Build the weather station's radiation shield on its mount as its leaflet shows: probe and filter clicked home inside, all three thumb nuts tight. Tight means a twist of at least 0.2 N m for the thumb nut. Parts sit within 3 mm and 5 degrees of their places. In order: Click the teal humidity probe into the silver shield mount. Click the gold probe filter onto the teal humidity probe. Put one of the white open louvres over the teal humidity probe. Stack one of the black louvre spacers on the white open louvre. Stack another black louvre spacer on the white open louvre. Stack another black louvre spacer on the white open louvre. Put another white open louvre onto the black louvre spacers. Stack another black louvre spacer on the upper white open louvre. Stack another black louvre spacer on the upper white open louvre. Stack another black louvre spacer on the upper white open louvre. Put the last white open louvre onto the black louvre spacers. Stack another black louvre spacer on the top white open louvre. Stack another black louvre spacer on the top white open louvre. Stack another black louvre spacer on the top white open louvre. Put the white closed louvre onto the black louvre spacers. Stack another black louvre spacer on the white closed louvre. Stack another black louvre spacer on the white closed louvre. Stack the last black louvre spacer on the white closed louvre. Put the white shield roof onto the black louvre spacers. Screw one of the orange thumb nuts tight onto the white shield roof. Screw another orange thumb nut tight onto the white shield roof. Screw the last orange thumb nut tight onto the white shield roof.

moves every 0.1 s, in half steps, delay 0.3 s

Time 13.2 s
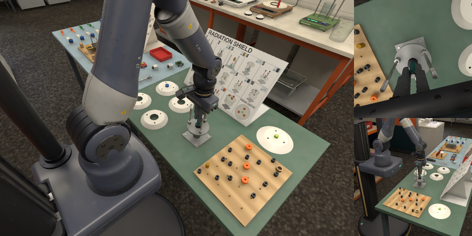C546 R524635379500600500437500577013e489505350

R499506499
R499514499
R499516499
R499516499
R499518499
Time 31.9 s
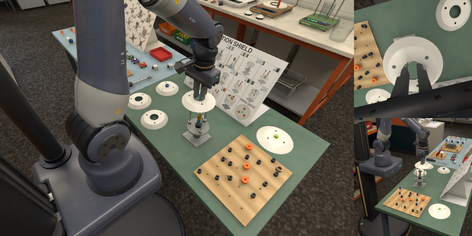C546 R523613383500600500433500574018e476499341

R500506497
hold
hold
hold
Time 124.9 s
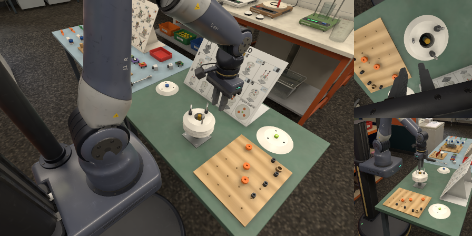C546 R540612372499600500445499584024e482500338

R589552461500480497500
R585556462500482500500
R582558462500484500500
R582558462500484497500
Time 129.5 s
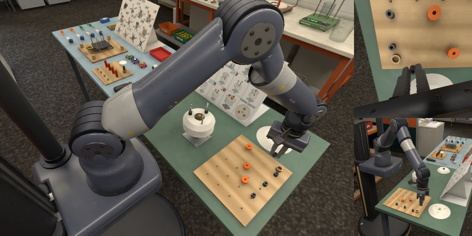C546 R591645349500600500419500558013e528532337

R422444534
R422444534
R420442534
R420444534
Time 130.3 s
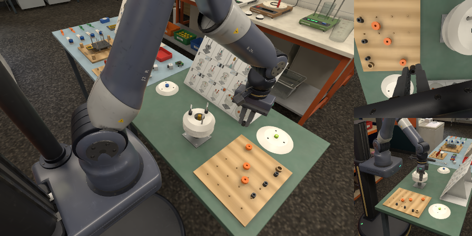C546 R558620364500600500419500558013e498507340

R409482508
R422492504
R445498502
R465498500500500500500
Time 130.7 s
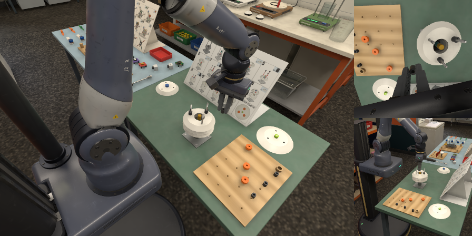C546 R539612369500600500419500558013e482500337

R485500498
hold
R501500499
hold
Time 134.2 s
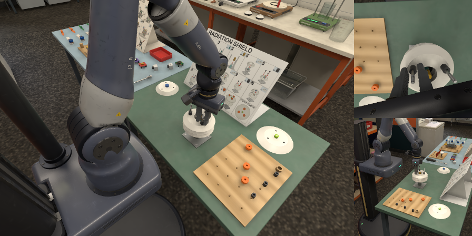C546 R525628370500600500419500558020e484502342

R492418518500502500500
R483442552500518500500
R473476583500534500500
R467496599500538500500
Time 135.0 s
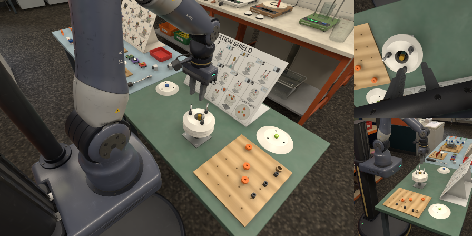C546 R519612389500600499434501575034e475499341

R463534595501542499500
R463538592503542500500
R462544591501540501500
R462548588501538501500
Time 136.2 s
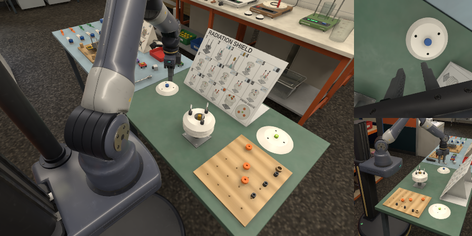C546 R494636450500600499513501599034e476523385

R495528513
R500514500
hold
hold
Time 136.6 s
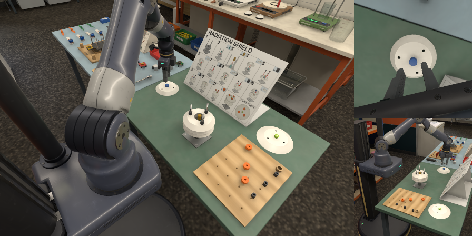C546 R490645461500600499529501596034e474535396

hold
hold
hold
R500496497
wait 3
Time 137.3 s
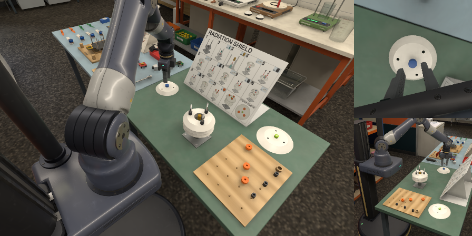C546 R490647461500600500529500596034e474536396

R500510497
R502522496
R502532496
R500534497
R500528497
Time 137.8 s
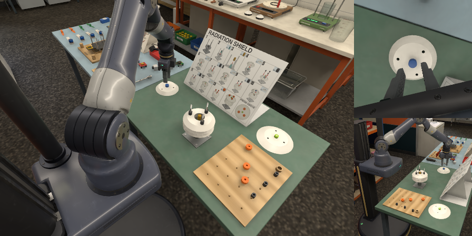C546 R490647461500600500529500596034e474536397

R500518497
R500508497
hold
hold
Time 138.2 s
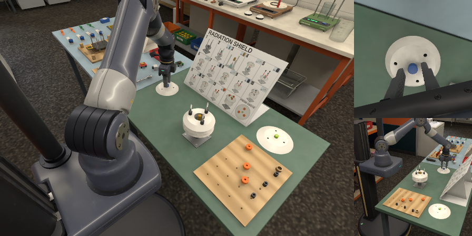C546 R490654461500600500529500596034e475540399

R500498497500500500466
hold
hold
hold
hold
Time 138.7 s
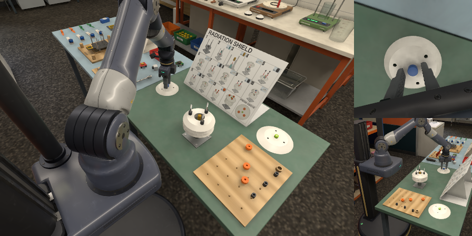C546 R490656461500600500529500596034e475541399

hold
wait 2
R499482499
R499462496
R505440487500498500500
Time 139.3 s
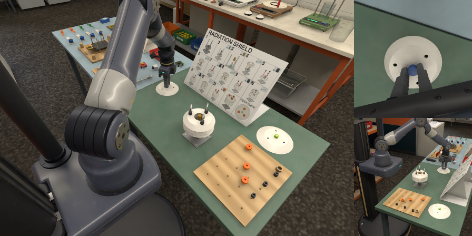C546 R490656461500600500529500596019e475541399

R511426473500492500500
R522426447500482500500
R531436425500472500500
R535438415500468500500
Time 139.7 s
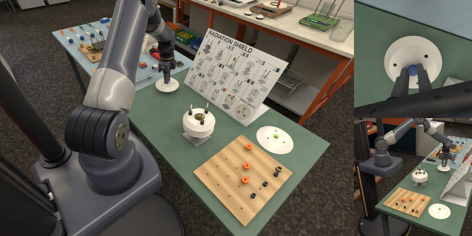C546 R491646459500600500527500596019e474536397

R536438412499468501500
R537440414499468501500
R537438411497468500500
R537440411499468499500
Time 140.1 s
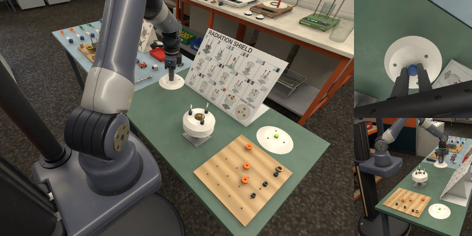C546 R497632443500600501507499600019e476521383

R538442409500466500500
R540450408499466501500
R539460407499466501500
R540472402499468499500
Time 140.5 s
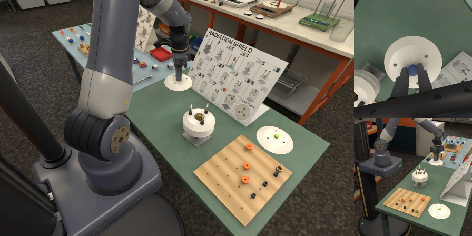C546 R505619424500600501483500598019e477509367

R542482401499470499500
R543490397499468501500
R542496398499468501500
R538502409499472499500
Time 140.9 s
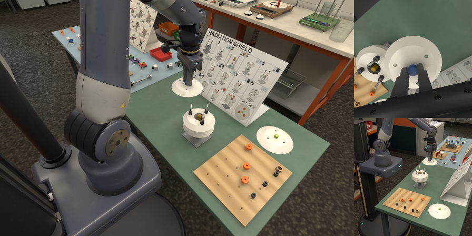C546 R514612404500600500459500591019e476502351

R532504426499476499500
R520512451500484500500
R509520475
R503516492
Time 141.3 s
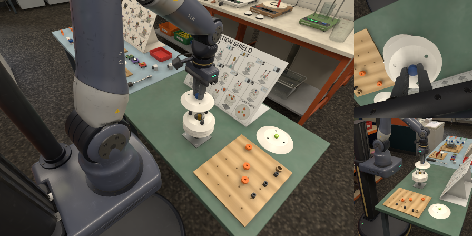C546 R522612383500600500440500580019e475499340

hold
hold
hold
hold
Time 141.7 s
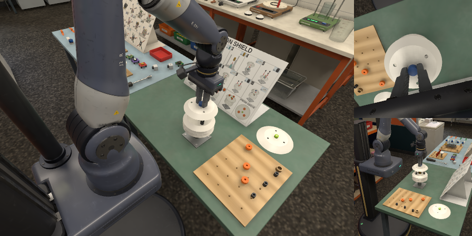C546 R524615379500600500436500577019e477499339

hold
R500500500
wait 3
R501506499
R501512499
R499516499
R499518499
R499528499
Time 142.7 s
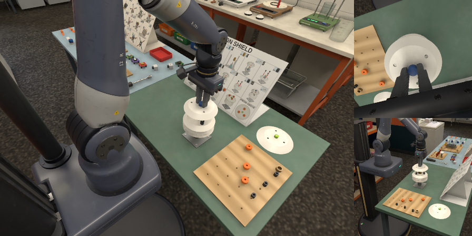C546 R524615379500600500436500577019e477499340

R499536499
R500532500
R501520499
R500508497
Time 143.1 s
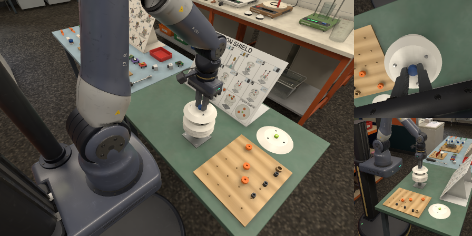C546 R524620379500600500436500577019e480500342

hold
hold
hold
R499500499500500500510
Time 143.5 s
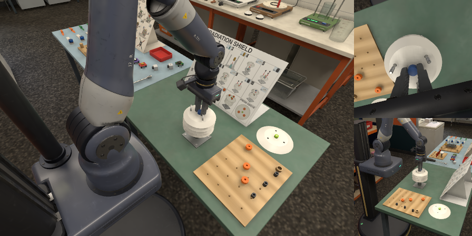C546 R524625379500600500436500577019e483502344

R499500499500500500508
hold
hold
hold
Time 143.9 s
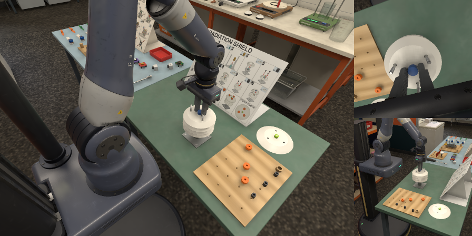C546 R524625379500600500436500577027e483502344

hold
R501480499
R503458497500500500497
R511440482
R524434464
R540456441
R554488420
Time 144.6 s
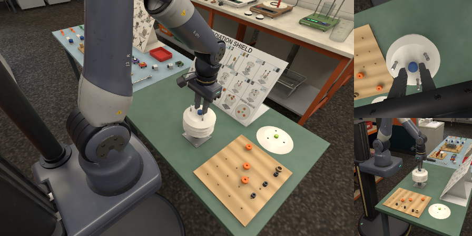C546 R524621379500600500436500577023e480501342

R560510411
R560522411
R557534414
R554546417
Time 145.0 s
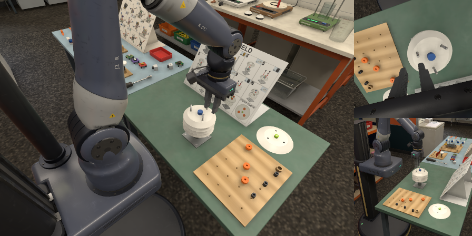C546 R532612367500600500436500577024e477498334

R551554420
R551558420
R551558420
R551558420
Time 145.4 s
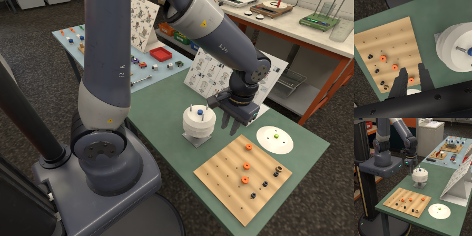C546 R544618348500600500436499577024e487501331

R549558421
R548558425
R543560432
R534556446
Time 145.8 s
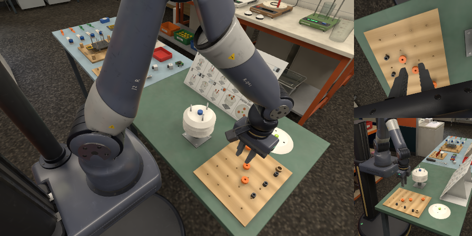C546 R556631331500600500436500577024e502507326

R521546467
R507532488
R500518497
hold
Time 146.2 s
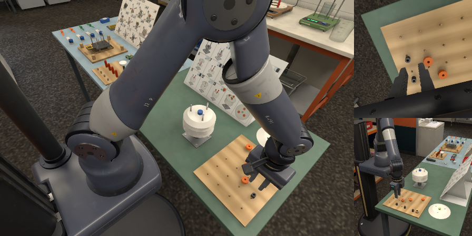C546 R565643316499600500436500577024e516517319

hold
hold
hold
R497510500
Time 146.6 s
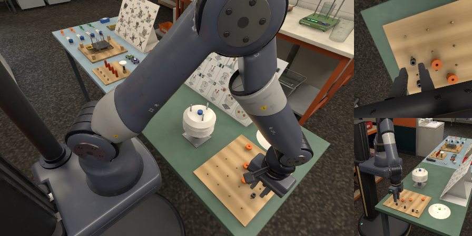C546 R566648314500600500436500577024e519520318

R496520498
R496530498
R499532499
R499526499
R499516499
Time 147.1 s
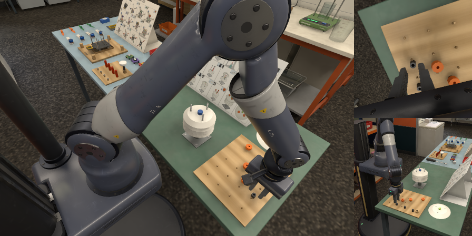C546 R566651314500600500436500577024e520521318

R497508500
hold
hold
R500498500500500500485
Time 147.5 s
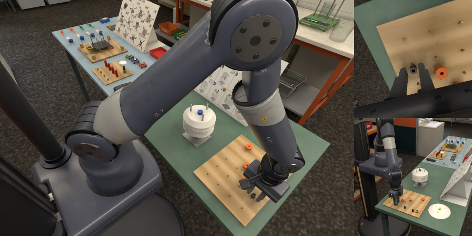C546 R566656314500600500436500577024e523524318

hold
hold
hold
hold
hold
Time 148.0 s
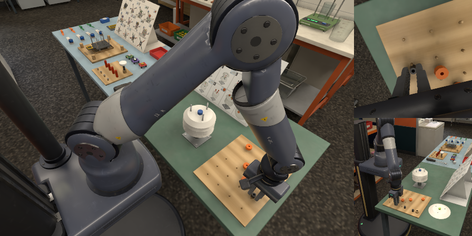C546 R566656314500600500436500577013e524525318

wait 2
R499484499
R497464503
R490442515
R479428530
R466428551
R454436568
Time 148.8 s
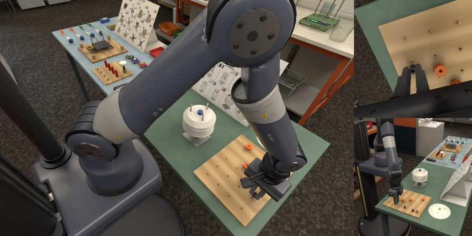C546 R566652314500600500436500577012e521522318

R449442575
R449442575
R452442575
R452440575
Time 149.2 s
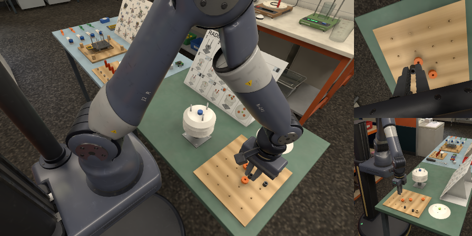C546 R559638325500600499436501577012e509511324

R451440576
R451442576
R453450582
R457456586
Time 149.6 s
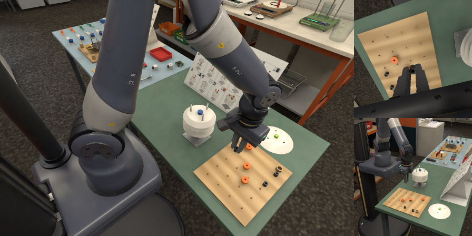C546 R548625341500600499436501577012e494503330

R463468592
R467478599
R473490597
R477496587
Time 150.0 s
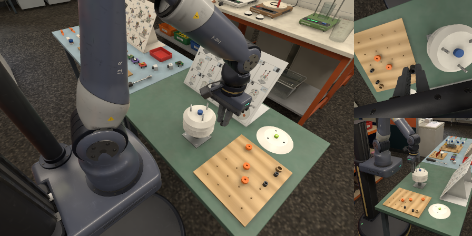C546 R538614359500600499436501577012e481499334

R487500562
R493502537
R497500517
hold
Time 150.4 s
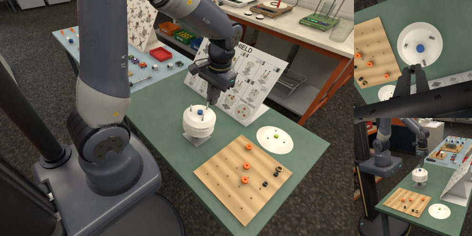C546 R532610380500600499436500577012e479500340

hold
hold
R500514497
R500526497
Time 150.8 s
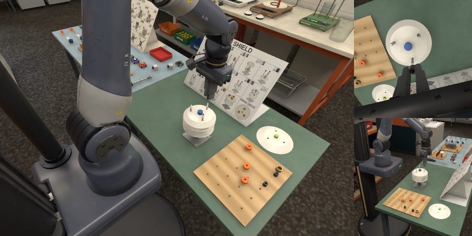C546 R531611385500600500436500577012e480500342

R499526499
R499522499
R500528500
R501534499
R500532497
